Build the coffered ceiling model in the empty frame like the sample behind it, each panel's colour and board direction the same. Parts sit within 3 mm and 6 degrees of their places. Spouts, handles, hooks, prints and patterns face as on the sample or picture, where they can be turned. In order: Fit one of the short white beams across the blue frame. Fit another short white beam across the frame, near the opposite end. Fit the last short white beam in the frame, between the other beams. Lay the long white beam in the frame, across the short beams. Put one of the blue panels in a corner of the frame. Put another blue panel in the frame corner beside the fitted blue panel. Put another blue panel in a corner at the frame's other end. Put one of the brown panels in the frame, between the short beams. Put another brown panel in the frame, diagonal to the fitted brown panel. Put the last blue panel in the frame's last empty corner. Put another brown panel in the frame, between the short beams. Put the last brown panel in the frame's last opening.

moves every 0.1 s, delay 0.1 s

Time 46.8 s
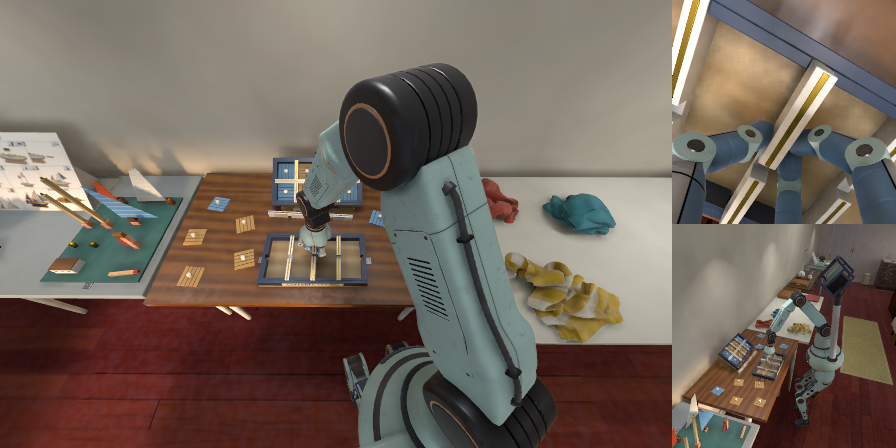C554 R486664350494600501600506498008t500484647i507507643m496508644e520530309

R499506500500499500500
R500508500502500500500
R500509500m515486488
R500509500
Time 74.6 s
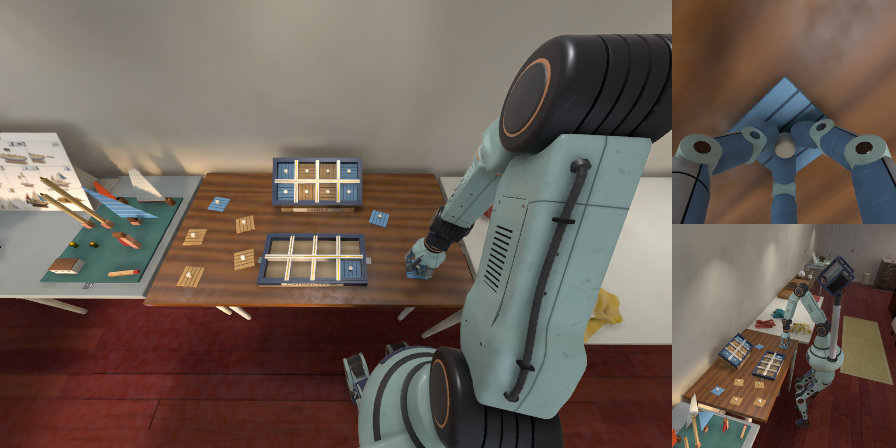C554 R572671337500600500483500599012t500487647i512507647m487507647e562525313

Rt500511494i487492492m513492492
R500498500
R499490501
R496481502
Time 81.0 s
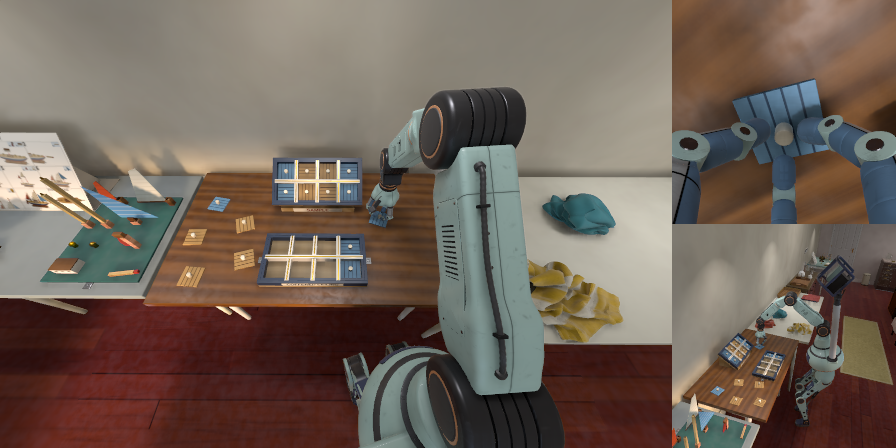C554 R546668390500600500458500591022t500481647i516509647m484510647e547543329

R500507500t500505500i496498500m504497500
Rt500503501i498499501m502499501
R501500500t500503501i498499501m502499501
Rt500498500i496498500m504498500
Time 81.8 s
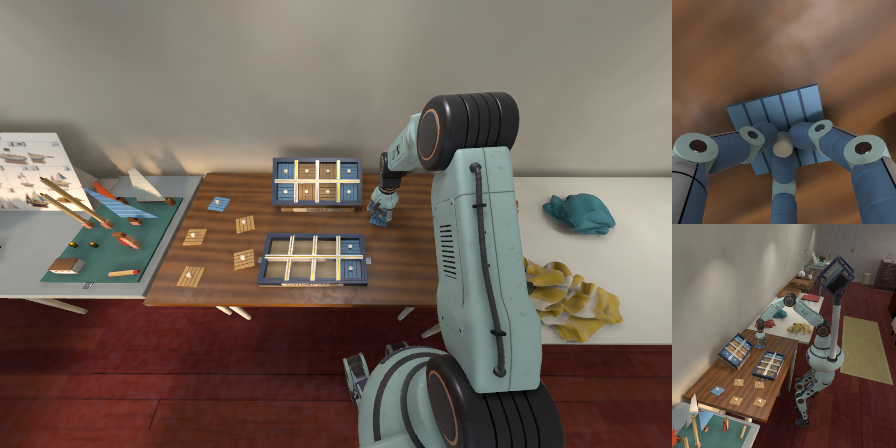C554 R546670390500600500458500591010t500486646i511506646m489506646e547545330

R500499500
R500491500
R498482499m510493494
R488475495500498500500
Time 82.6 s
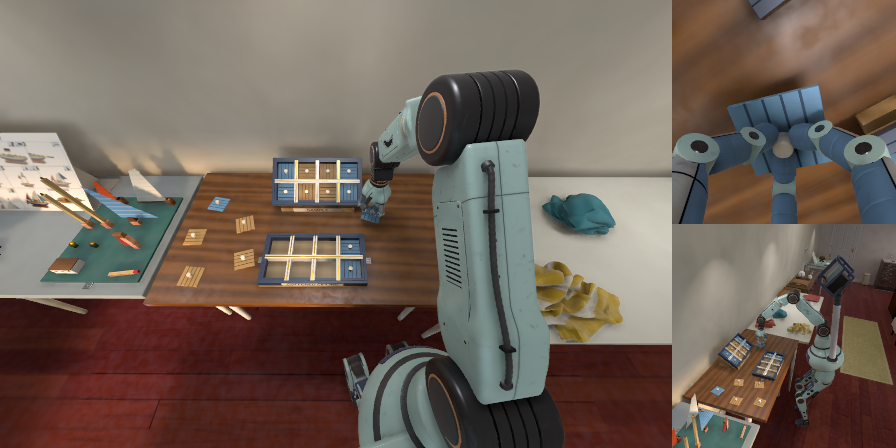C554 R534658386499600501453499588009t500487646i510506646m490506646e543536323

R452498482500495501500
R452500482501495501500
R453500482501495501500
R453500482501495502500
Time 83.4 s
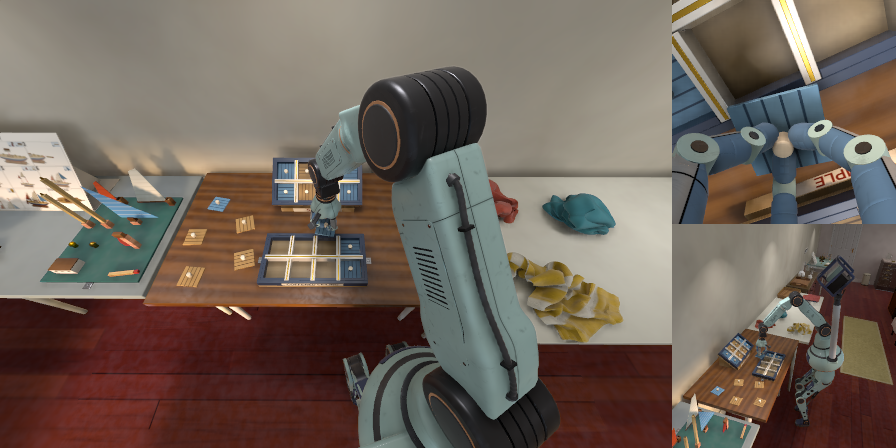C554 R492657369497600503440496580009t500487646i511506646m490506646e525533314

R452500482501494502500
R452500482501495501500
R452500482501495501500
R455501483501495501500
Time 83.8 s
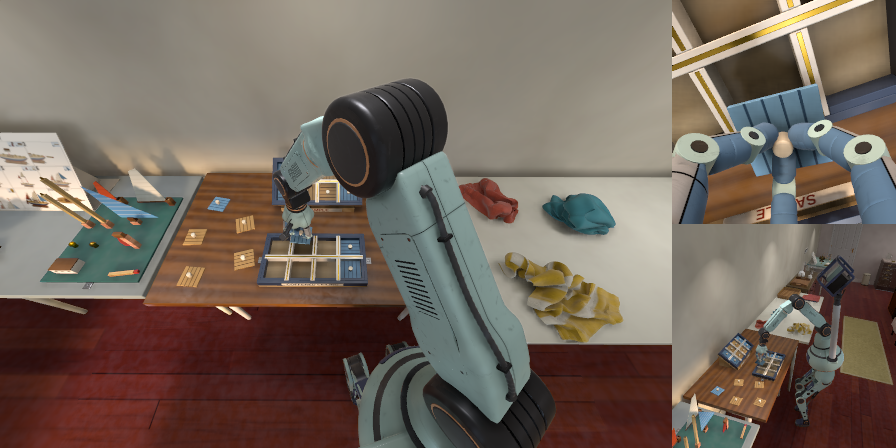C554 R470657361495600505434493575009t500487646i511506646m490506645e515534310

R459502484501495501500
R470506488
R481508493500498501500i490492493m509492494
R492505497
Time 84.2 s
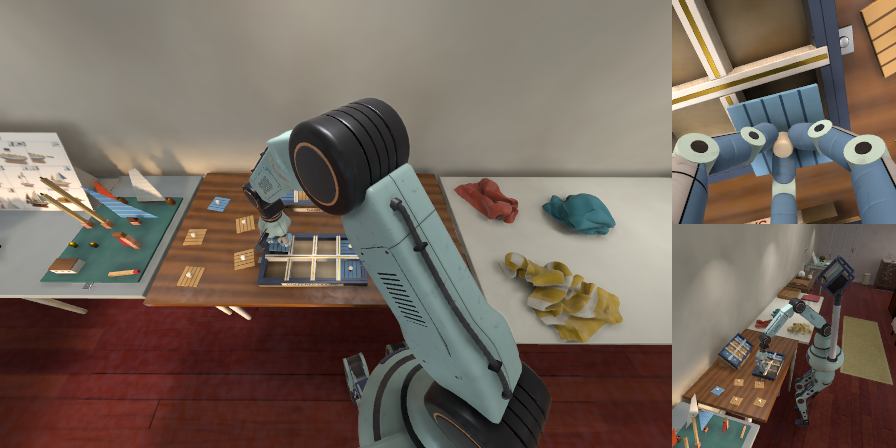C554 R455659355494600506430492571009t500487646i511506646m490506645e506538308

R497501499
R500500500500500501500
hold
hold
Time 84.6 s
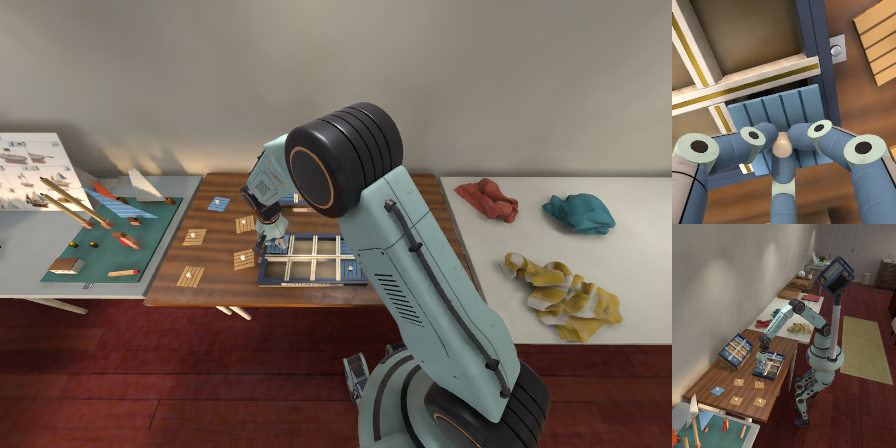C554 R453660355493600505429491570009t500486646i511506645m489506645e505539308

R500504500500500498500
R500508500499499497500
R501507499
R503504498499500499500
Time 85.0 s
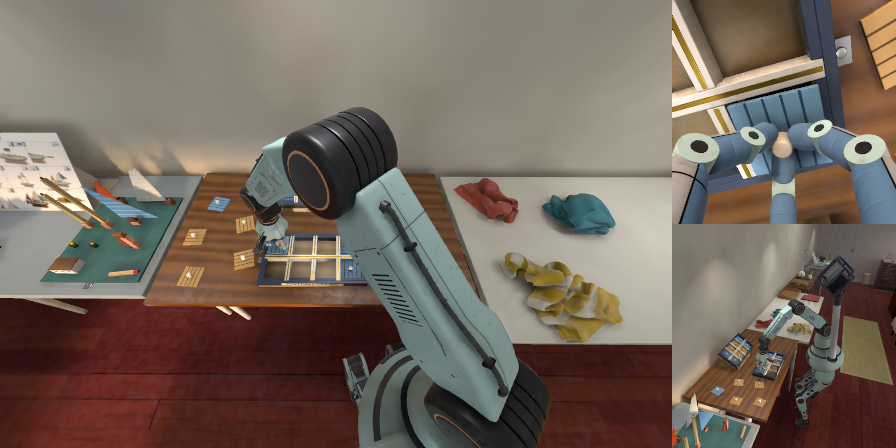C554 R454662355496600504428494569009t500486646i511506645m489506645e504541308

R502503499498500498500
R500505500497500497500
R499508501496500496500
R498510502495500495500
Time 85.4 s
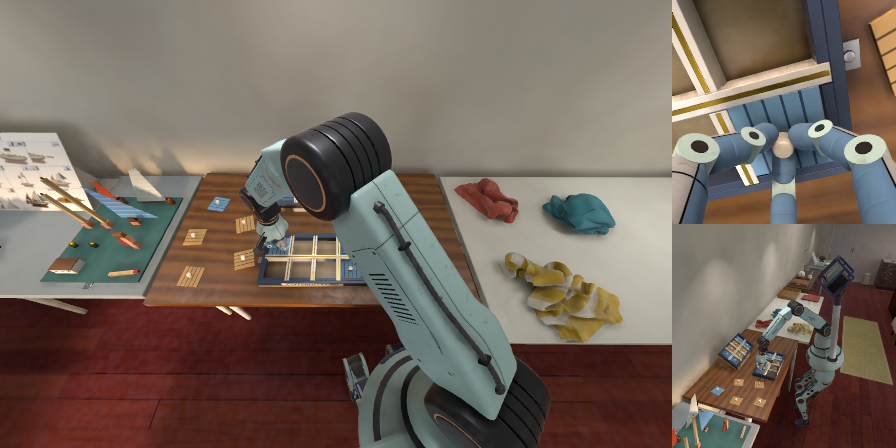C554 R454664354499600501428499570009t500487646i511506645m489506645e503543309

R498510502i491491494m509491494
R499508501499500499500
R500505500
R500504500
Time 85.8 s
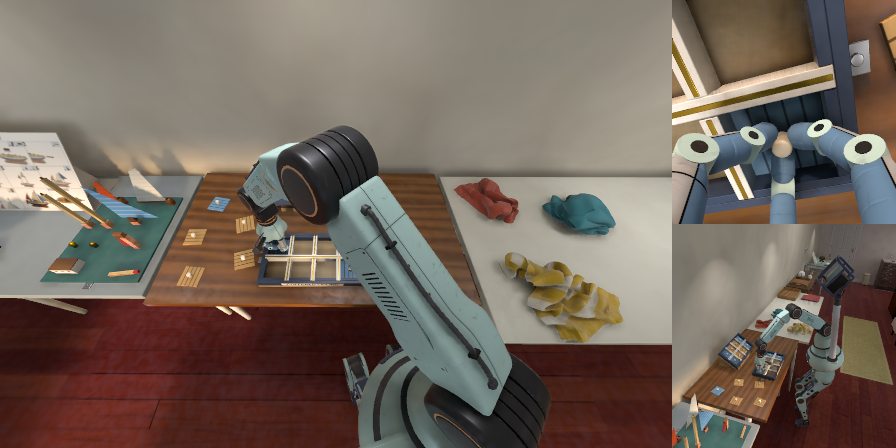C554 R454668355503600497428504570009t500486646i511505645m489505645e500548312

hold
hold
R500502500t500508496i493494496m506494496
R500500500t500503499i498498499m502498499
Rt500499500i501501500m499501500
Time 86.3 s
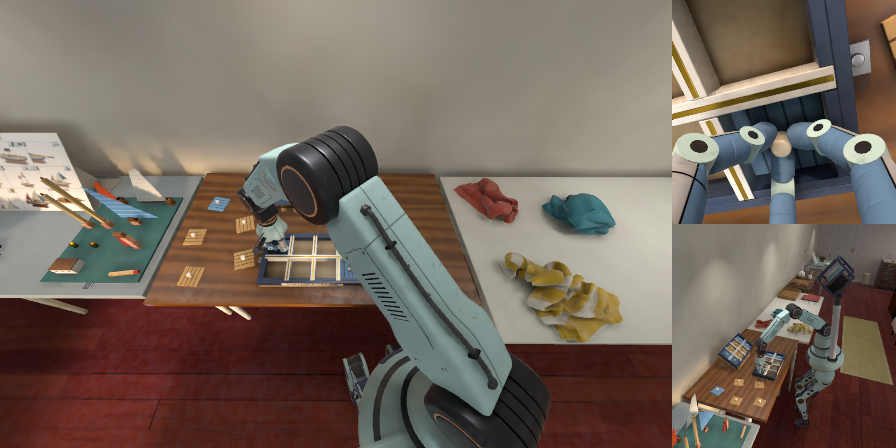C554 R453668355503600498428504570009t500486646i511505645m490505645e500548312

Rt500497500i503502500m497502500
Rt500496500i505503500m495503500
Rt500495500i506504501m493505501
Rt500497500i507505502m492506502
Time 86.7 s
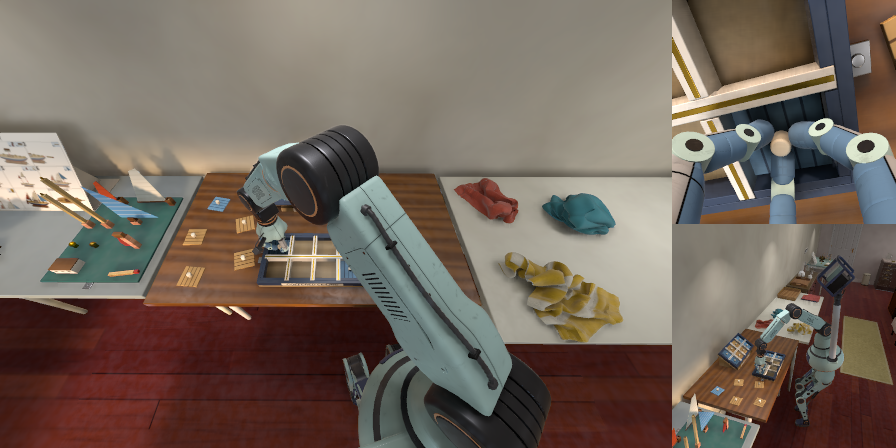C554 R454667355503600497428504570014t500482647i512506645m488506645e500548312

R499500501i508506502m491506502
R499495501i507506502m492506502
R498487500i507506502m492506503
R487479496500497500500m494505502
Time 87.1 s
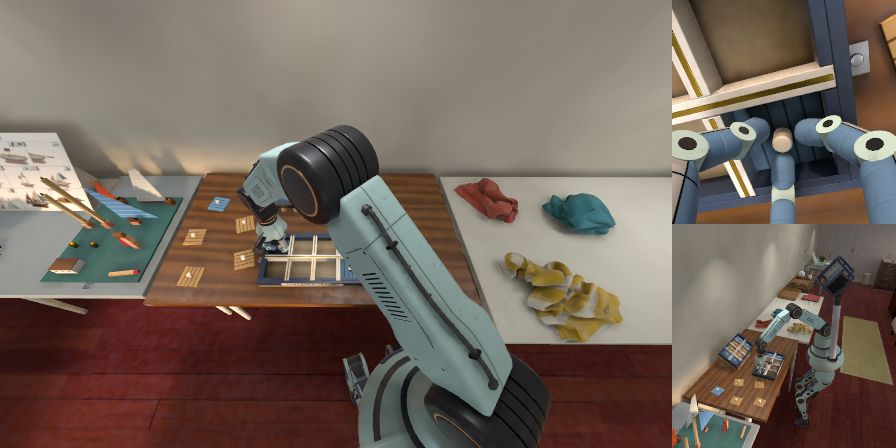C554 R454666355503600497428504570025t500479647i518510646m482510646e500547311

R475474492501493501500t500499500i499500500m501500500
R462481487501490501500i497498500m503498500
R454492484501488501500m504497499
R453500484501488502500
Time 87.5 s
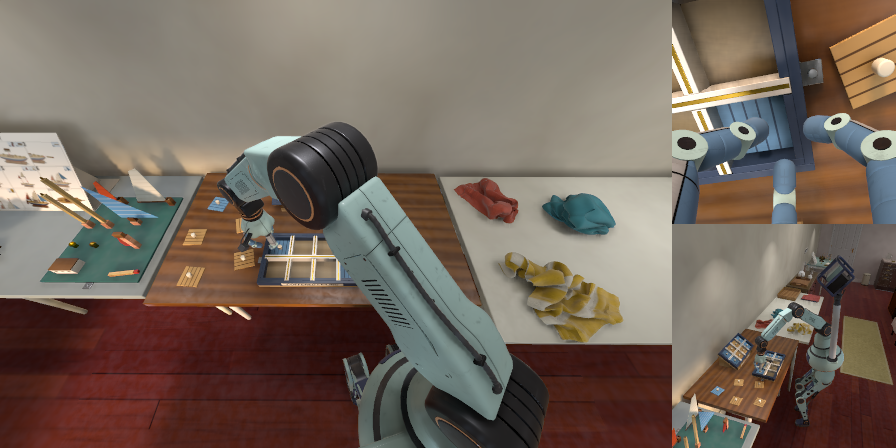C554 R443657351502600499422503563030t500479647i520512647m479513647e497545307

R457504485501489502500
R468508489500491501500
R479510493500494501500
R490507498
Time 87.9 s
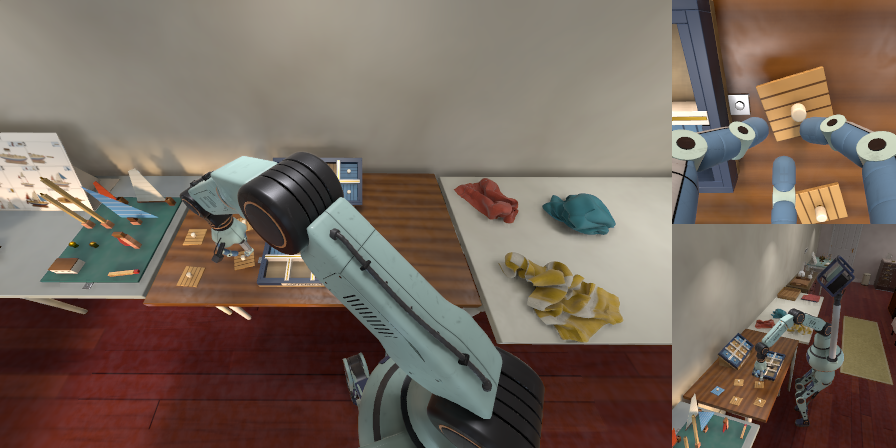C554 R425659345501600500413501549027t500478647i519511647m481511646e488554303

R497503499
hold
hold
R501506502
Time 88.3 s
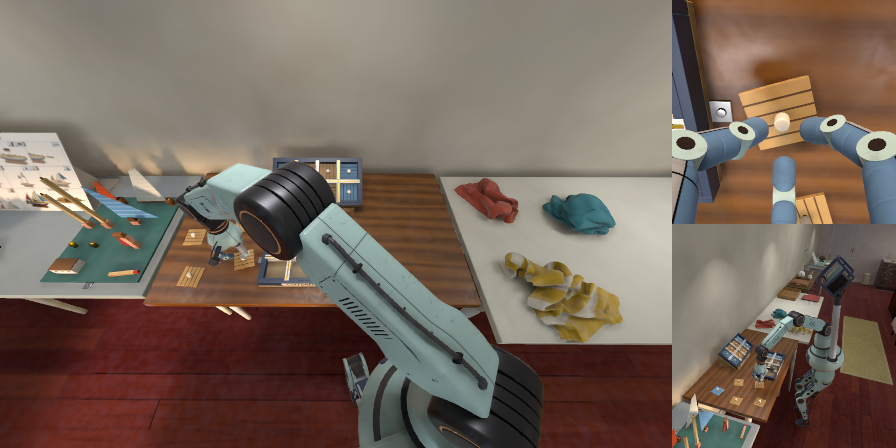C554 R423660344500600500412500547027t500478647i518511647m481511646e487556303

R502512503
R501516503
R501517502t500506500i494496500m505497500
R501515501t500504500i498498499m502499500
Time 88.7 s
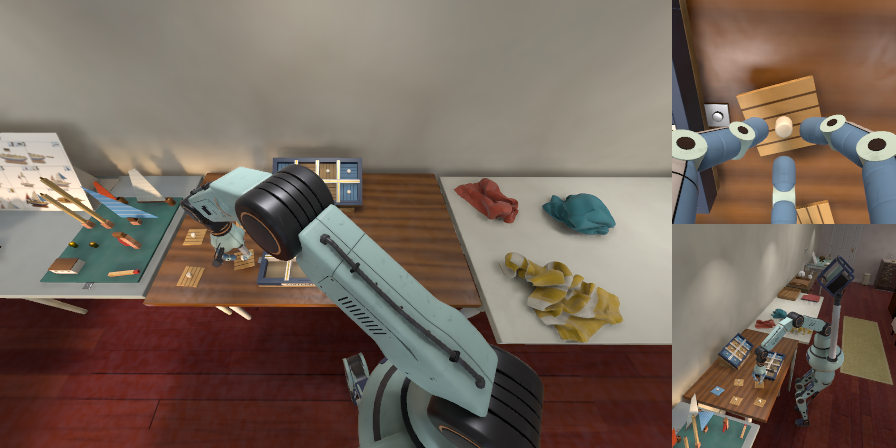C554 R423665345500600500412500547027t500478647i518511647m481511646e486559304

R500513500t500505498i493495497m506496498
R500507500t500505500i495497500m504497500
Ri497498500
Rt500503501i497499501m503499501
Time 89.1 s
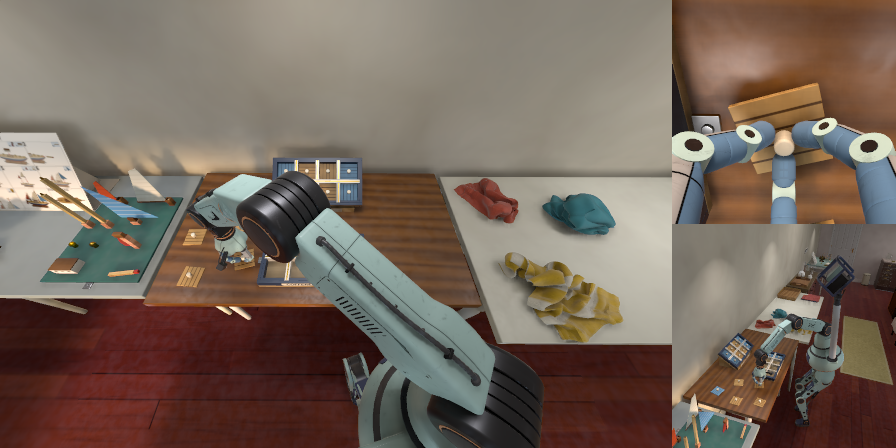C554 R423670345500600500412500547014t500485646i512507646m487507646e485562305

Rt500501500i499499500m501500500
Rt500505497i493496496m506497496
Rt500509495i489493493m511494493
Rt500511494i486492491m513492492
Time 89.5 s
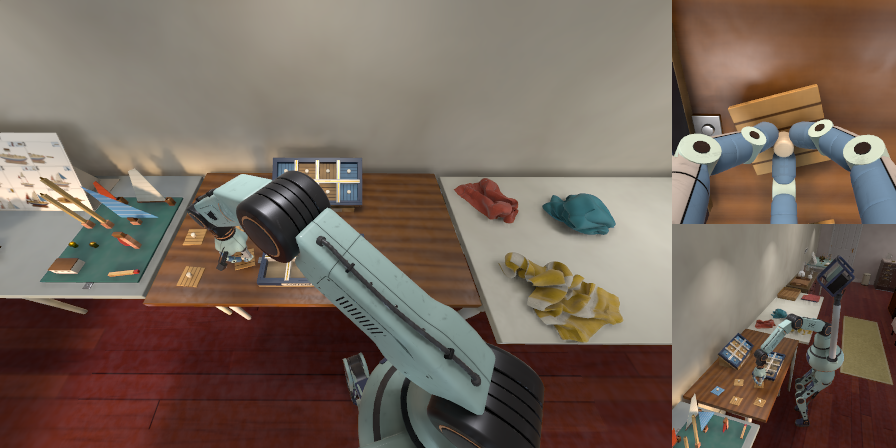C554 R423670345500600500412500547011t500487646i511506646m488507646e485561305

Rt500510495i487493492
R500499500
R500492500i488493493
R502483501
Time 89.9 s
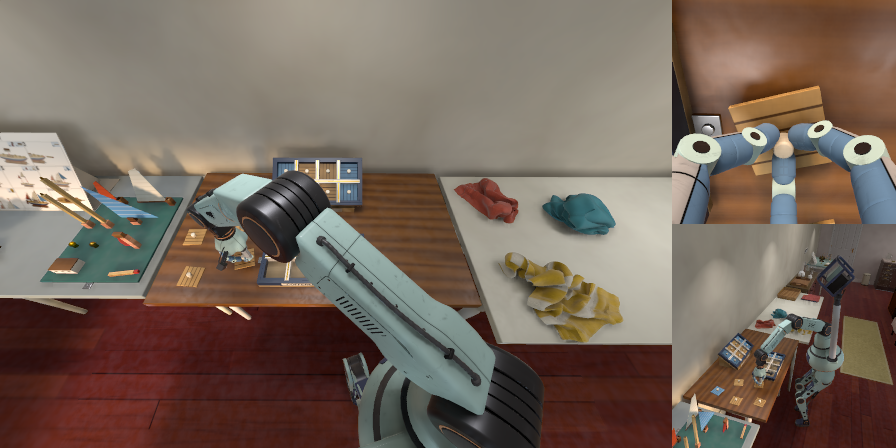C554 R423670345500600500412500547009t500488646i510506646m488506646e485561305

R511474502500502501500
R523471504501504501500
R535477506501505501500
R544487507501506501500
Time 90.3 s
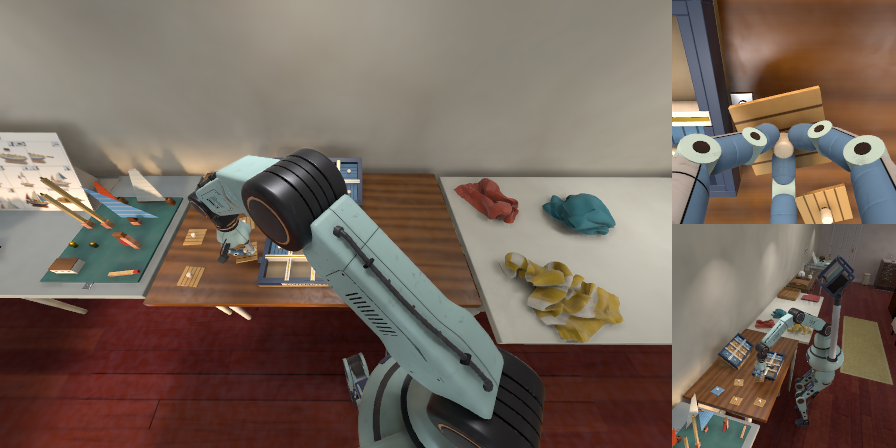C554 R430659347499600501414498551009t500488646i510506646m488506646e490552304

R549494508501508502500
R549498508501508502500
R550500509500508502500
R550500509500508501500
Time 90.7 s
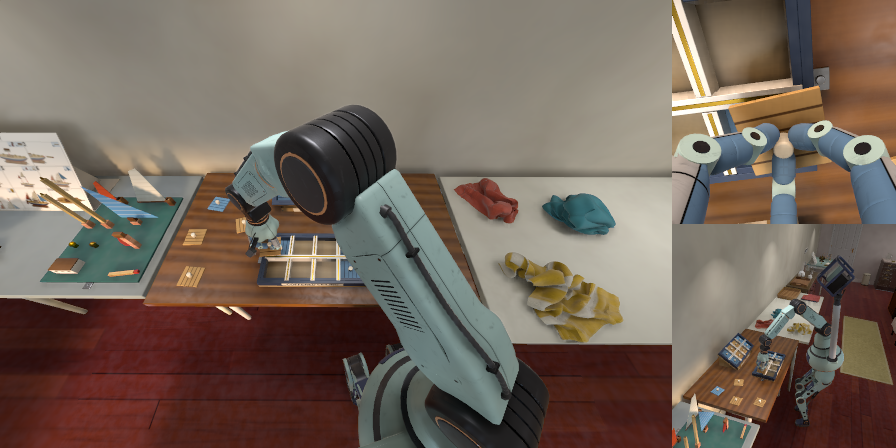C554 R451657350495600503420495560009t500488646i510506646m488506646e503539305

R547501508501507501500
R543502507501506501500
R531505505501505501500
R520508504500503501500
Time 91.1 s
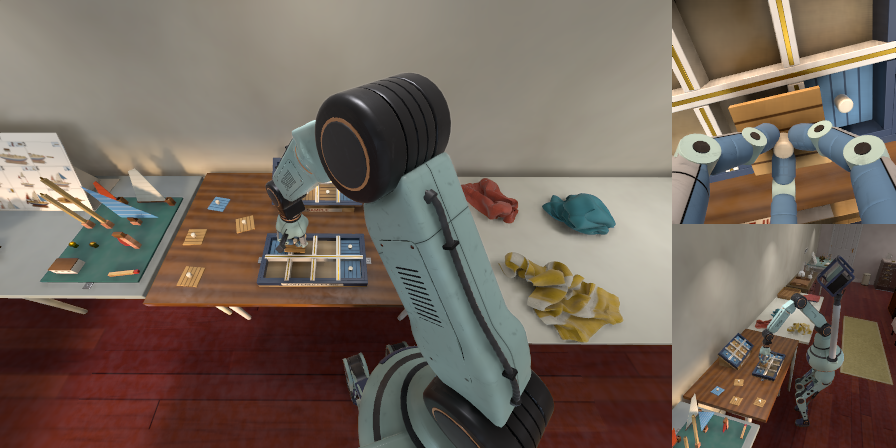C554 R471657354493600505427492568009t500488646i510506646m488506646e514532307

R509506502500502500500
hold
hold
hold
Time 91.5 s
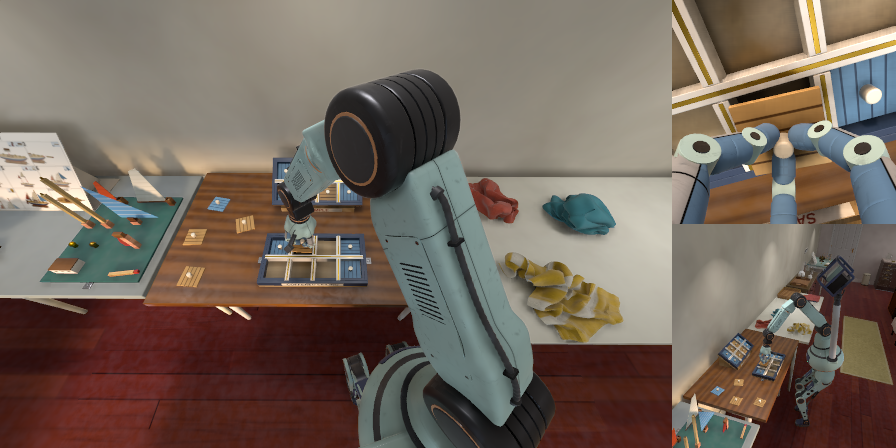C554 R474659355493600505429491570009t500488646i510506646m488506646e516531308

R500500500
R500503500500499499500
R499508499501498499500
R499509498502498499500
R501506497
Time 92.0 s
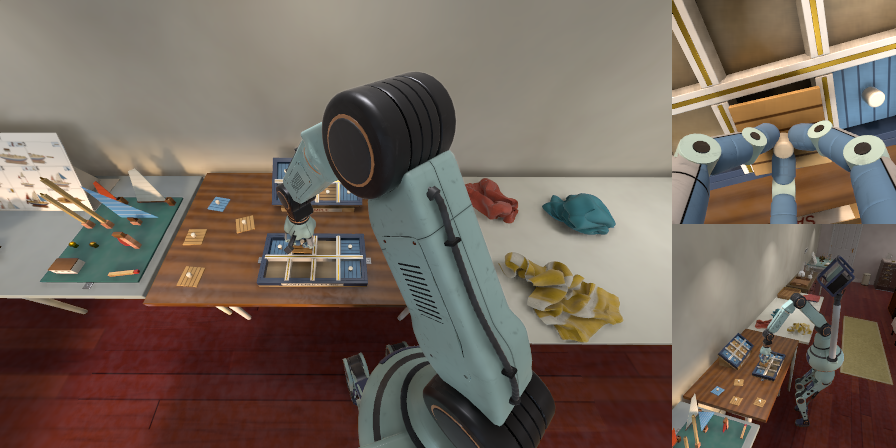C554 R474661354494600505428492569009t500488646i510506646m488506646e515532308

R503503498499500499500
R501504500498500498500i489492493
R499507501496500496500
R499509501495500495500
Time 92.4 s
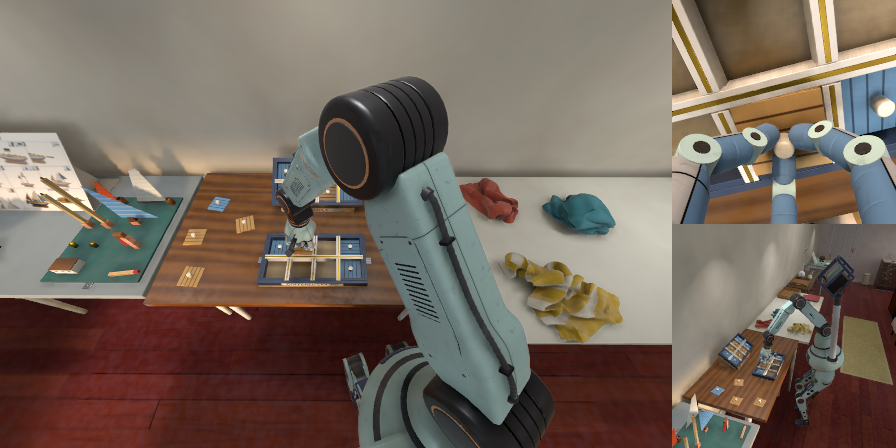C554 R475663354495600505427493568009t500488646i510506646m489507646e514533309

R499509502496500496500
R499509502
R499507501
R499505500
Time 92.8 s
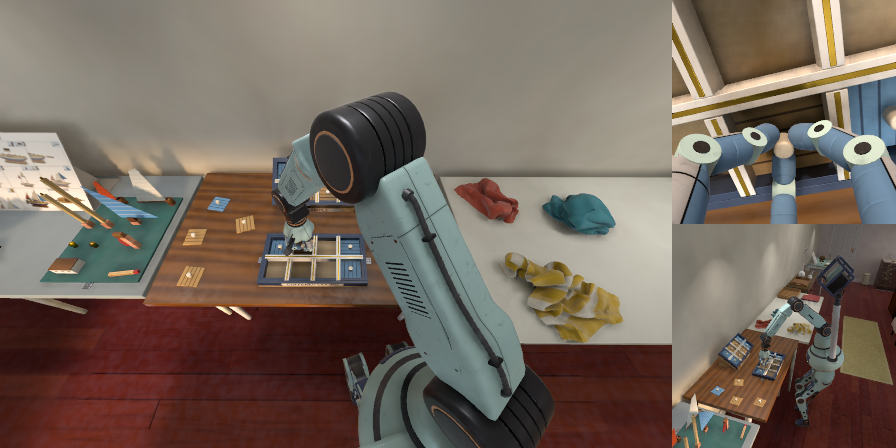C554 R474667354501600499427501568009t500488646i510506646m488507646e511538312

hold
hold
hold
R500501501t500505498i494496497m506497497
R500500501t500501500i499500500m500501500
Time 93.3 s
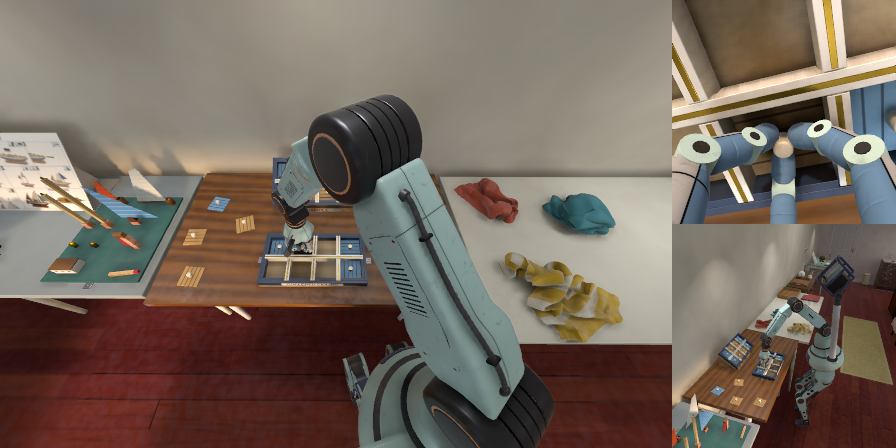C554 R474668354501600500427501568010t500487646i511506646m489506646e511539312

Rt500498500i502501500m498501500
Rt500496500i504502500m496502500
Rt500494499i506504500m494504500
Rt500494500i507505501m492505501
Rt500496500i508505501m491506502
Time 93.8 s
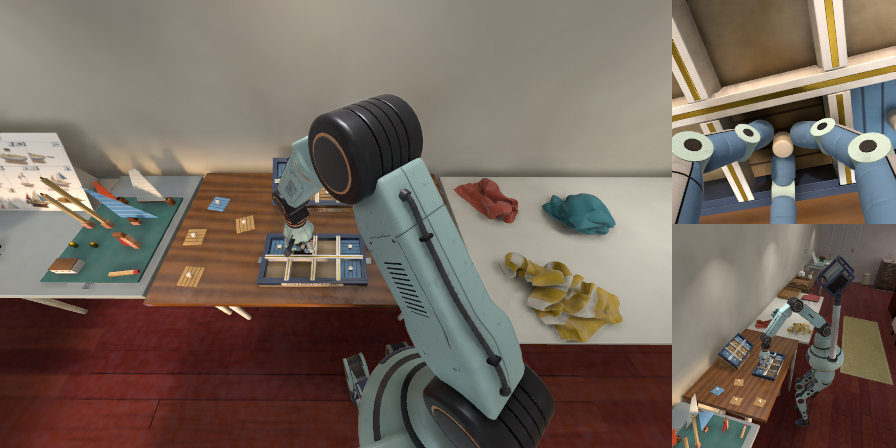C554 R474668354501600500427501568016t500482646i513507645m488507644e511539312

Ri508506502m490506503
R500496501i507505502m491506503
R500488501i507505502m491506503
R504477501i504503501m493505502
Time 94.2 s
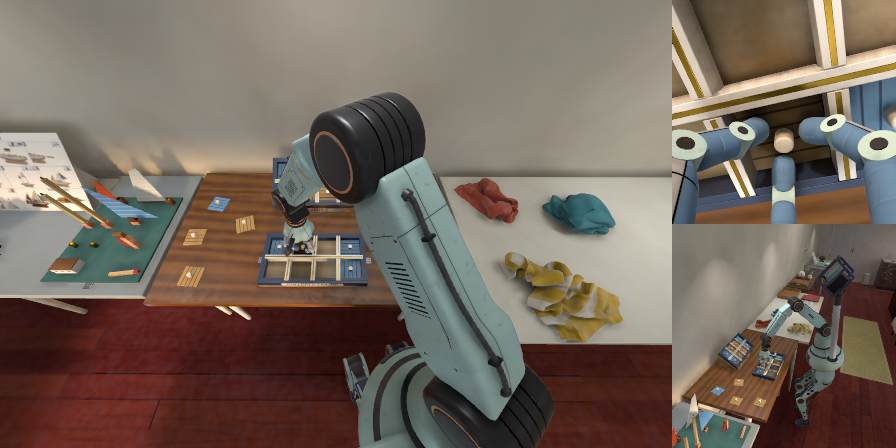C554 R474666354501600500427501568029t500479646i520512647m480511646e511538312

R510468500i498499500m501500500
R524475499m504497499
R539489499m505497499
R545497500500500500500
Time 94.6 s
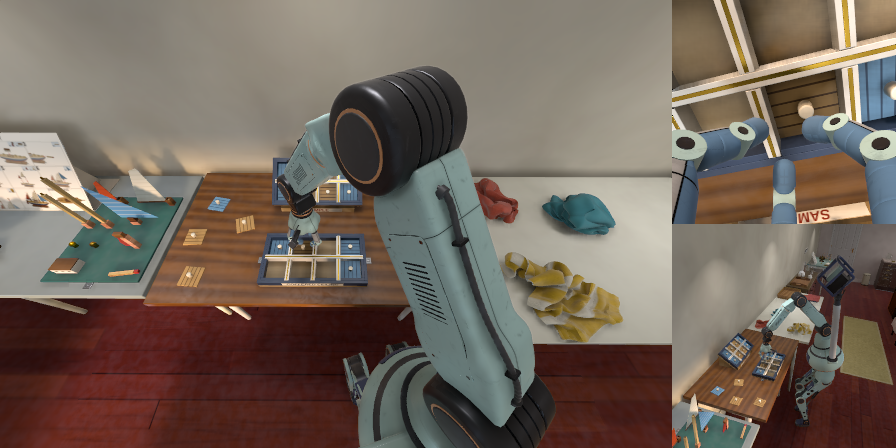C554 R482656355501600500427501568030t500479646i520512647m479512647e517530308

R543499501i499499500
R535499500500500500500m501499500
R524499500
R512500500
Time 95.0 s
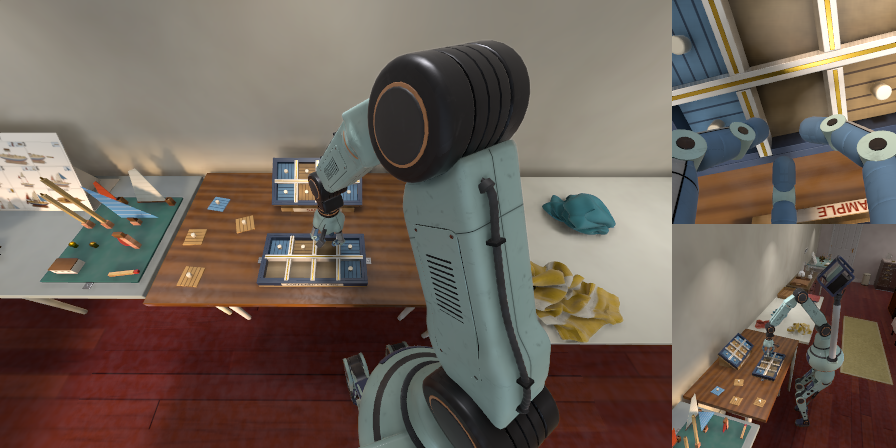C554 R499655355500600500427500568027t500479646i519511647m481511647e526525307

R504500500
hold
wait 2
B500501500
B501503500
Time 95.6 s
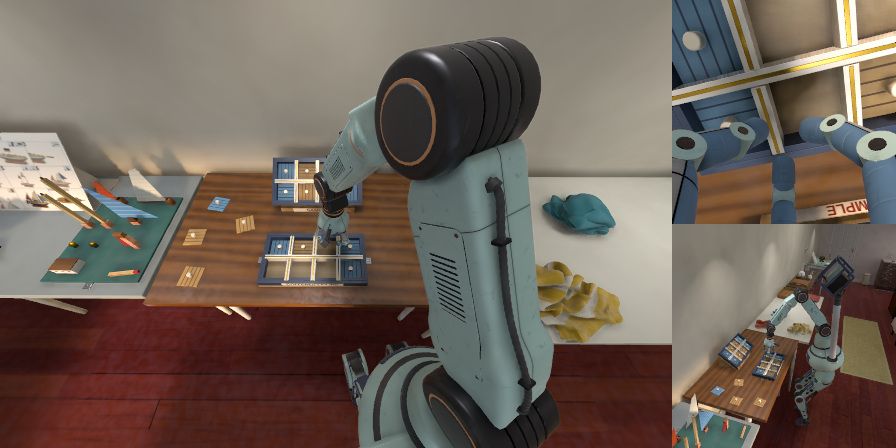C554 R501655355500600500427500568027t500479646i519511647m482510647e528525307

B502506500
B502509500
B503512500
B504514500
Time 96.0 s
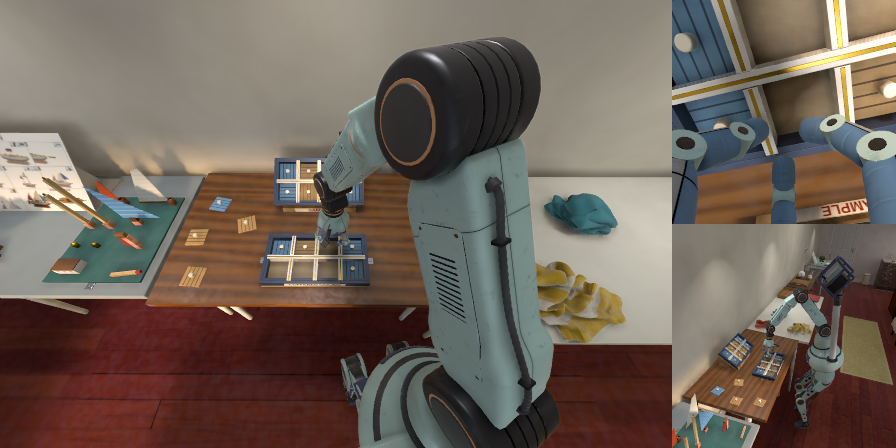C554 R501655355500600500427500568027t500479646i519511647m482510647e528525307

B504517500
B505519500
B506521500
B506524500
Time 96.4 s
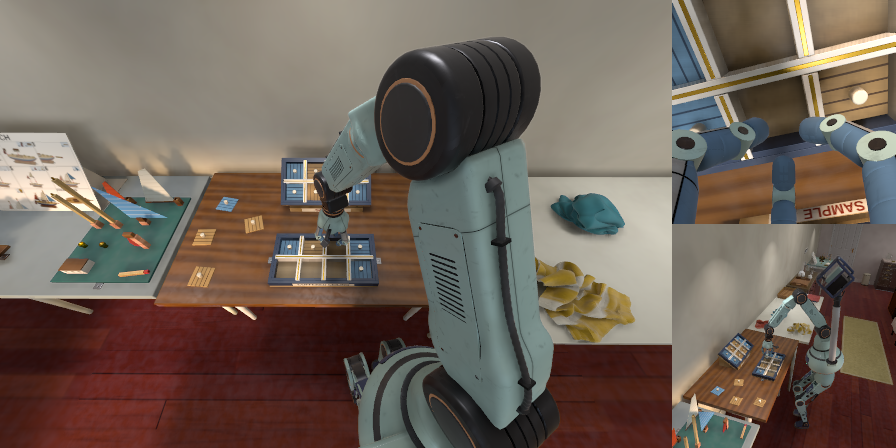C554 R501655355500600500427500568027t500479646i519511647m482510647e528525307

B506526500
B507528500
B508530499
B508531499
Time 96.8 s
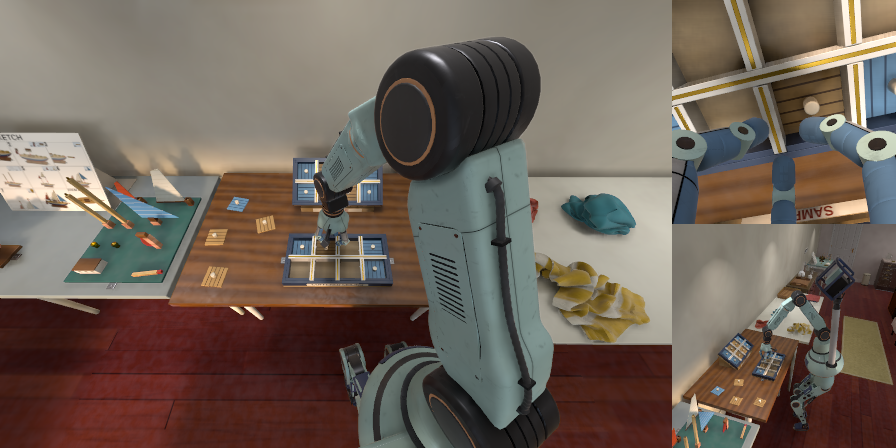C554 R501655355500600500427500568027t500479646i519511647m482510647e528525307

B508533500
B509535500
B509536500
B510536500
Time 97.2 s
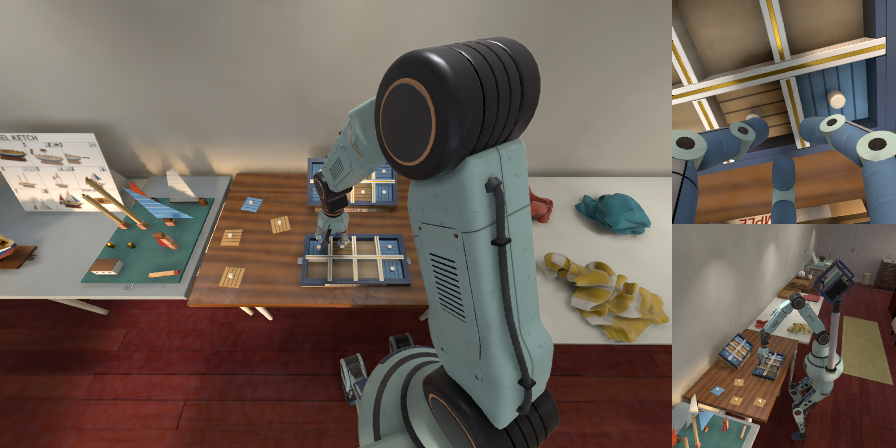C554 R501655355500600500427500568027t500479646i519511647m482510647e528525307

B510537500
B510538500
B510539500
B510540500
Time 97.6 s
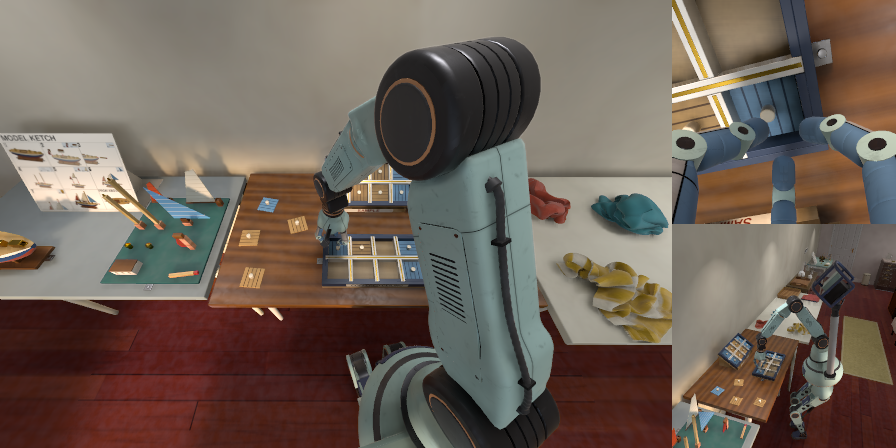C554 R501655355500600500427500568027t500479646i519511647m482510647e528525307

B510539499
B510539499
B510539500
B510539500
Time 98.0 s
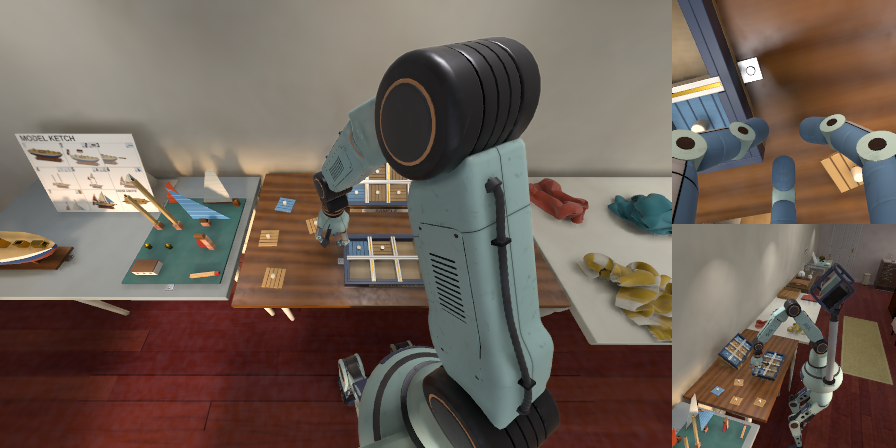C554 R501655355500600500427500568027t500479646i519511647m482510647e528525307

B510538500
B509537500
B509536500
B509535500
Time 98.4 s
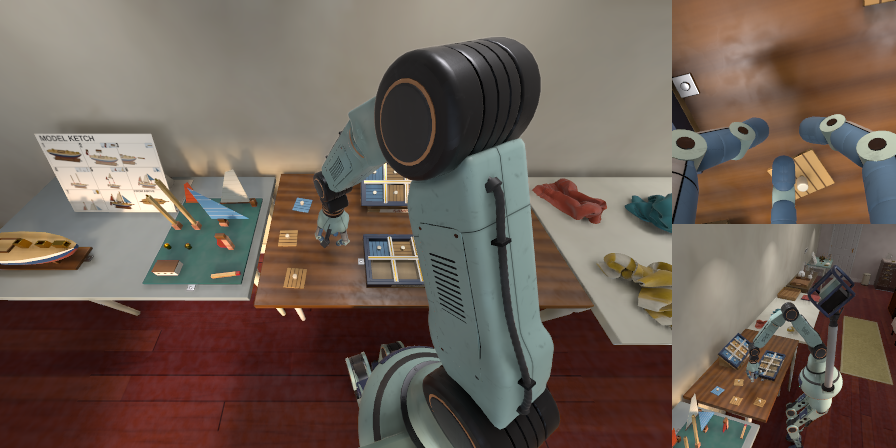C554 R501655355500600500427500568027t500479646i519511647m482510647e528525307

B509534500
B508532500
B508530499
B508529499
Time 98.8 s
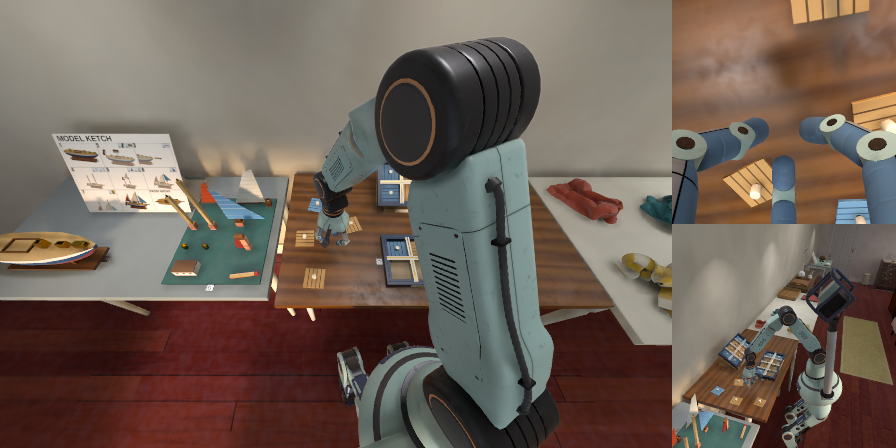C554 R501655355500600500427500568027t500479646i519511647m482510647e528525307

B507527500
B506525500
B506523500
B505520500
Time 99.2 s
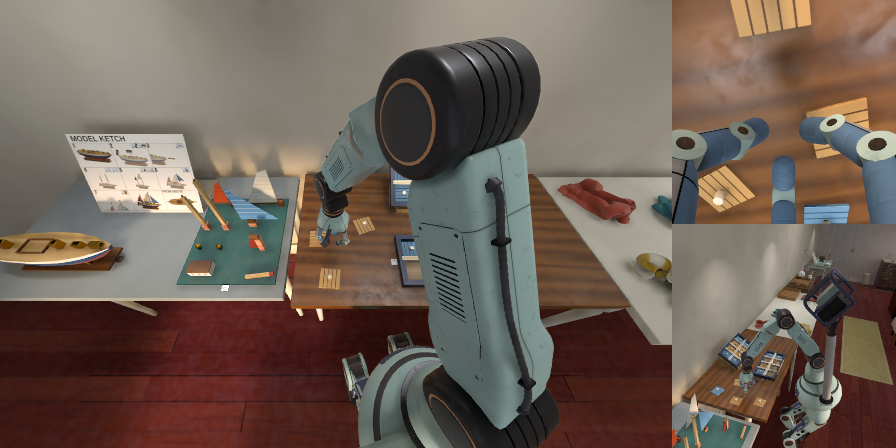C554 R501655355500600500427500568027t500479646i519511647m482510647e528525307

B504517500
B504515500
B503513500
B503510500
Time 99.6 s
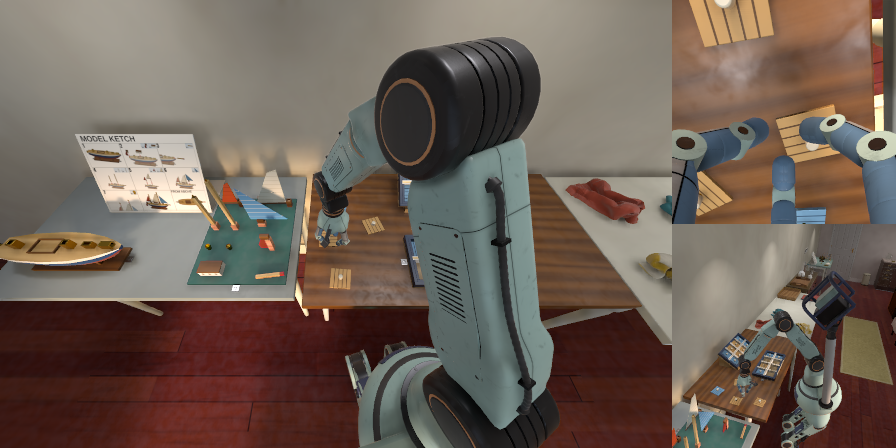C554 R501655355500600500427500568027t500479646i519511647m482510647e528525307

B502507500
B501504500
hold
hold
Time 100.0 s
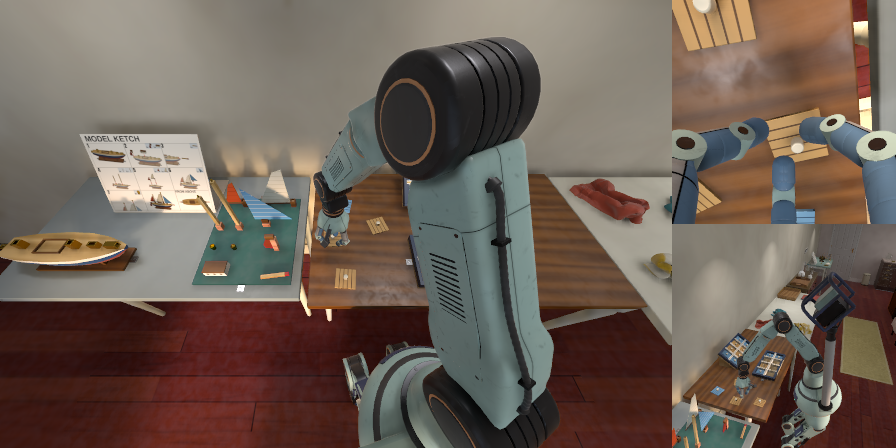C554 R501655355500600500427500568027t500479646i519511647m482510647e528525307

hold
hold
hold
R499501507
